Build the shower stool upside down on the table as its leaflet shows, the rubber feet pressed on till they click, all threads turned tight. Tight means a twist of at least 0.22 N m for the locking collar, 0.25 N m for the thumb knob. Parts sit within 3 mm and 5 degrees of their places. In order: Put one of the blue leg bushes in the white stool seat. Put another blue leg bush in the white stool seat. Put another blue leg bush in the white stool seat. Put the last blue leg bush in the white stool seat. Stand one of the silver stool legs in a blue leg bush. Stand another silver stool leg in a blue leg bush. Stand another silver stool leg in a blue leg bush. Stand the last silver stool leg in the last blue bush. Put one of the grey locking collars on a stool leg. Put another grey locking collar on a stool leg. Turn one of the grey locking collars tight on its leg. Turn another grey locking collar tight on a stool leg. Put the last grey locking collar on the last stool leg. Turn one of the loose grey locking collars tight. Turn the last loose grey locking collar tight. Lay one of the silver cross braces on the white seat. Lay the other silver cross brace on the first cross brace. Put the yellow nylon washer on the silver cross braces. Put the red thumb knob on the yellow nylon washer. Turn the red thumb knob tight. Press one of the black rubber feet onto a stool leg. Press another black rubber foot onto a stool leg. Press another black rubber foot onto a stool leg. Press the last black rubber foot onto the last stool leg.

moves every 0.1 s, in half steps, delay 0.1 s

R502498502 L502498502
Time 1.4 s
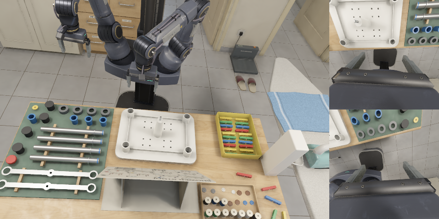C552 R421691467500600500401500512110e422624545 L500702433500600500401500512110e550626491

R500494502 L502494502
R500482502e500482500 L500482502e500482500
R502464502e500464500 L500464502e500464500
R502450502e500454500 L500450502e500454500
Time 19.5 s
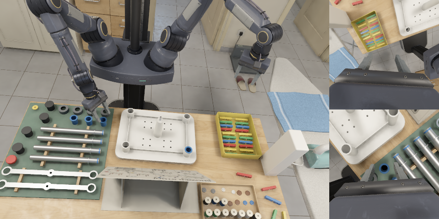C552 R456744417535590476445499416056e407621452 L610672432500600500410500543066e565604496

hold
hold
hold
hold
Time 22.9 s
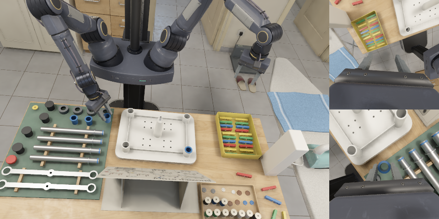C552 R463743418538591485451506413037e409622450 L610672432500600500410500543066e565604496

R630476514536468507500e580528448
R630478518530478515500e613518459
R625482520517496523500
R621486520505512526500
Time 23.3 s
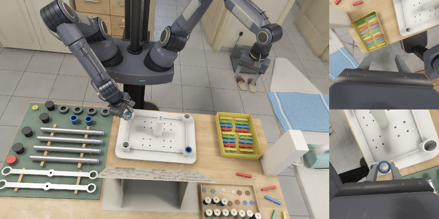C552 R490737419534593514469525408037e424627441 L610673432500600500410500543066e565604496

R621490522493524528500
R621492522485534526500
R621494524479538517500
R627494528474540509500
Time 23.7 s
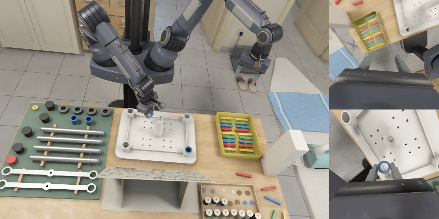C552 R516735422517598510451517414037e455625446 L610673432500600500410500543066e565604496

R629492530472538501500
R627490530472532491500
R617490528476524487500
R599490523480516485500
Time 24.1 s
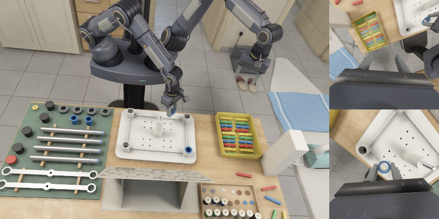C552 R543734427514598488430501429037e482626463 L610673432500600500410500543066e565604496

R579492520488510488500
R560498516492506492500
R534512509496504496500
R512524504
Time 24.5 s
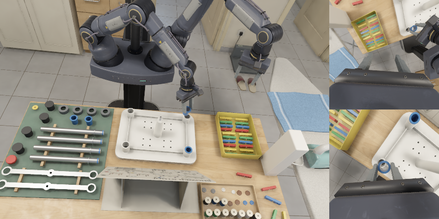C552 R561733431519595477424499436037e493631473 L610673432500600500410500543066e565604496

R500518502
hold
hold
hold
hold
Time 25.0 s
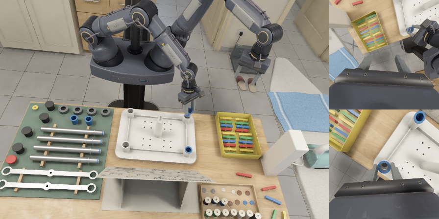C552 R563737432520595476423500436037e496633473 L610673432500600500410500543066e565604496

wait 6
R498502502
R498504502
R498508502
R498508502
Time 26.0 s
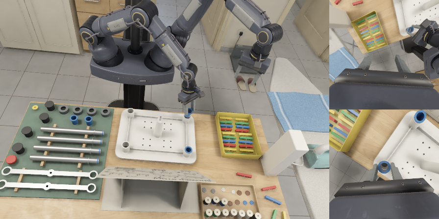C552 R563737432520595476423500436037e496634473 L610673432500600500410500543066e565604496

R498506500
R498502500
R498502500498500500500
R498502502496500498500
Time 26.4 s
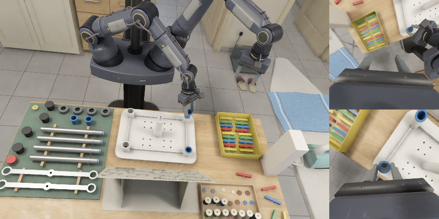C552 R563739431520595476423500436037e496635473 L610673432500600500410500543066e565604496

R496504506492500494500
R496504506488500490500
R494504506488500490500
R496504506492500492500
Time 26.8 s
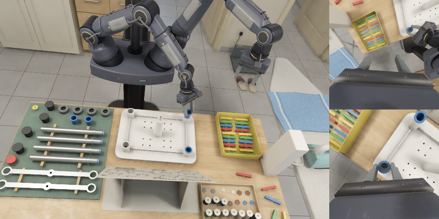C552 R563740432524592470423499436037e497634477 L610673432500600500410500543066e565604496

R496502504496500496500
hold
hold
hold
R498512502
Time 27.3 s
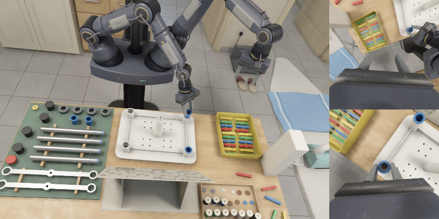C552 R563741432527591467423500436037e498633480 L610673432500600500410500543066e565604496

R498526502
R498530502
R498524502
R498514502
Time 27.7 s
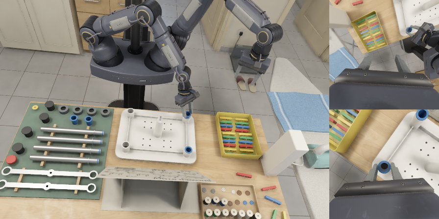C552 R563745432527591467423500436037e500636479 L610673432500600500410500543066e565604496

hold
hold
hold
R498498502500500500519
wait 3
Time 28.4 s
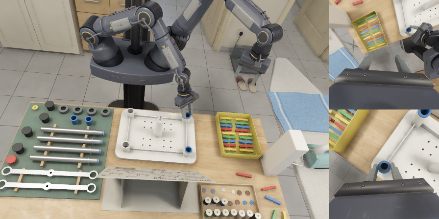C552 R563747432527591467423500436037e501637479 L610673432500600500410500543066e565604496

hold
hold
hold
hold
R496472502
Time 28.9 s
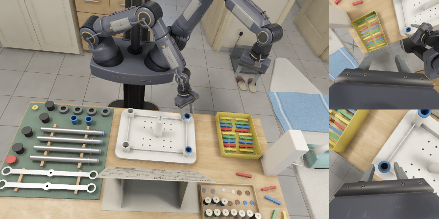C552 R563747432527591467423500436056e501637479 L610673432500600500410500543066e565604496

R486448500
R442454490500502500500
R395482481
R369500472500502500500
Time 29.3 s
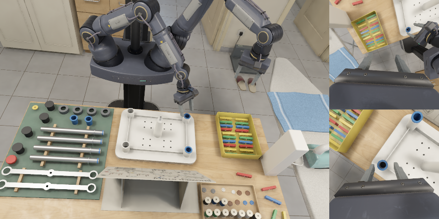C552 R558740431526591467423500437056e496630479 L610673432500600500410500543066e565604496

R365508470500504500500
R365510468
R365508468
R363508466500502500500
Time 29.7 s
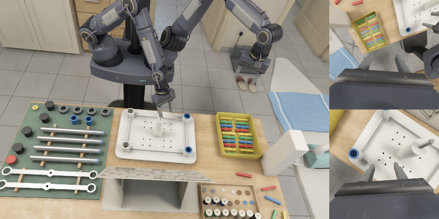C552 R530741425526591467421500438056e484622474 L610673432500600500410500543066e565604496

R367510468
R367508468500502500500
R367506470
R365504470500504500500
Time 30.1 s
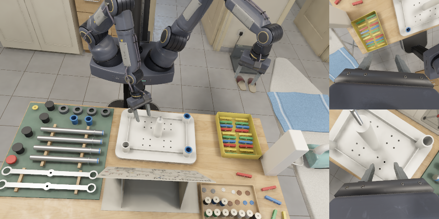C552 R502743419526591467421500439056e470618463 L610673432500600500410500543066e565604496

R363504472
R361502476
R364502482500502500500e387498471
R364500486e380500484
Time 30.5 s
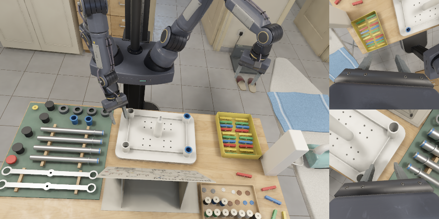C552 R473744413526591466420500440056e447616453 L610673432500600500410500543066e565604496

R372498492500504502500e370502496
R384496497e368504510
R398496501500502500500
R412496505
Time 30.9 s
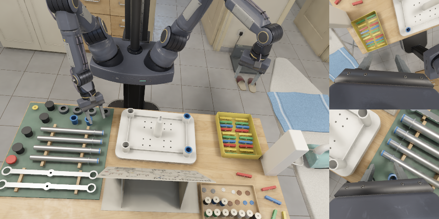C552 R447744412524591466419500442056e420616453 L610672432500600500410500543066e565604496

R426496508500502500500
R436498510
R444498512500502500500
R443498516
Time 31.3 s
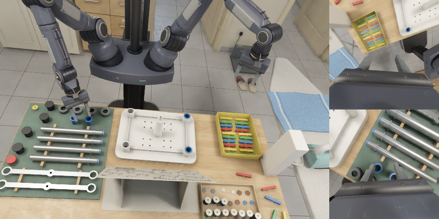C552 R431743413524591466418500442056e397620461 L610672432500600500410500543066e565604496

R445500520500502500500
R455510519
R474516513
R488512506
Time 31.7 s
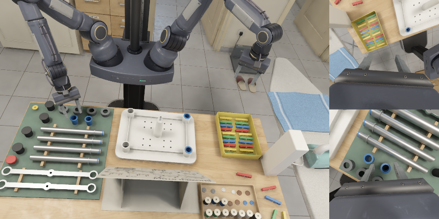C552 R420744417524591465418500443056e383624470 L610672432500600500410500543066e565604496

R496506504
hold
hold
hold
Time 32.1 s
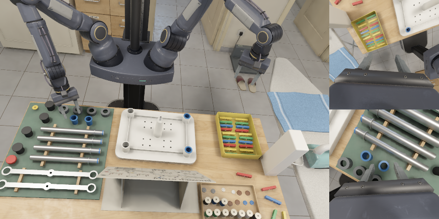C552 R418746417524591465418500443056e382625469 L610672432500600500410500543066e565604496

hold
hold
R502498500
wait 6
R502516504
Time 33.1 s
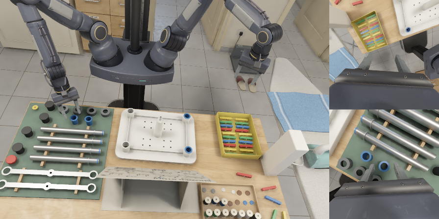C552 R418746417524591465418500443056e383624469 L610672432500600500410500543066e565604496

R502532506
R502536504
R500528502500502500500e548506449
R498516502e529504471
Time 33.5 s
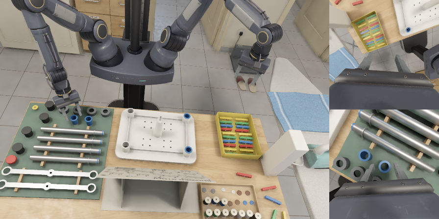C552 R419752417524591465418500443056e390624460 L610673432500600500410500543066e565604496

hold
hold
R500498502500500500466
hold
hold
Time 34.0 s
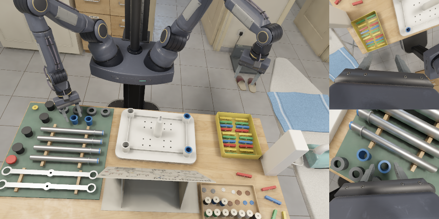C552 R419753418524591465417500444056e394625457 L610672432500600500410500543066e565604496

hold
hold
hold
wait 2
R500482502
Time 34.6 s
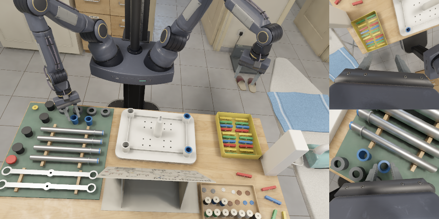C552 R419753418524591465417500444037e394625457 L610672432500600500410500543066e565604496

R502464502
R500454500500502500500
R506454492500504500500
R529456475504504502500
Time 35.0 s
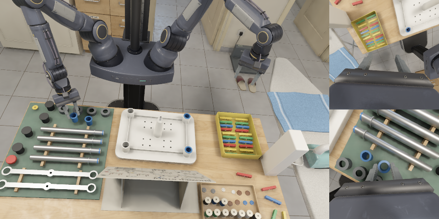C552 R419747417523591465417500444037e386623466 L610673432500600500410500543066e565604496

R561460456508502502500
R588468443514500502500
R602478439518500501500
R610484443520504499500
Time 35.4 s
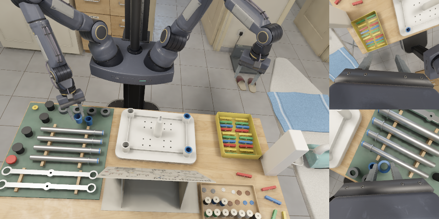C552 R430739409521593470416502446037e386624465 L610673432500600500410500543066e565604495

R614488447518508497500
R616488451512516498500e566528424
R617488453506522498500
R615486455498528502500
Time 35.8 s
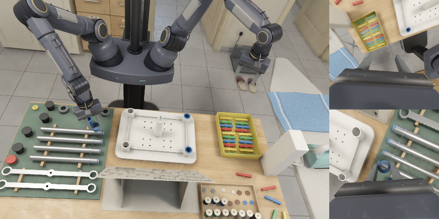C552 R453737396521596482413510452037e396631448 L610672432500600500410500543066e565604496

R611486457492532506500
R597482463488530508500
R581484468488526510500
R565488476492520508500
